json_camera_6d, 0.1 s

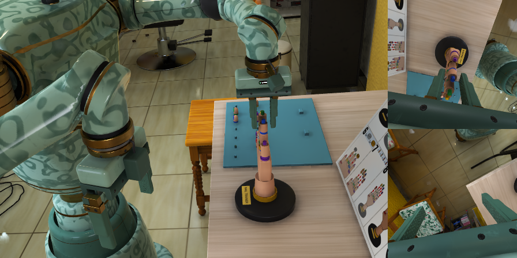R -99 124 622, 11 85 52, 36 -52 77, 110. L 153 -16 901, 10 85 52, -99 5 11, 29. Base. Camera 1463, -11 -85 -52
{"right": {"position": [-0.099, 0.124, 0.622], "rotation": [-0.929, -0.103, 0.356, 0.355, -0.523, 0.775], "gripper": 0.110}, "left": {"position": [0.153, -0.016, 0.901], "rotation": [-0.070, 0.529, -0.846, -0.992, 0.052, 0.114], "gripper": 0.029}, "base": [0.000, 0.000, 0.000]}

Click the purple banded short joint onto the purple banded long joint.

{"right": {"position": [-0.099, 0.124, 0.622], "rotation": [-0.929, -0.103, 0.356, 0.355, -0.523, 0.775], "gripper": 0.110}, "left": {"position": [0.149, -0.047, 0.893], "rotation": [-0.069, 0.530, -0.845, -0.992, 0.053, 0.114], "gripper": 0.029}, "base": [0.000, 0.000, 0.000]}
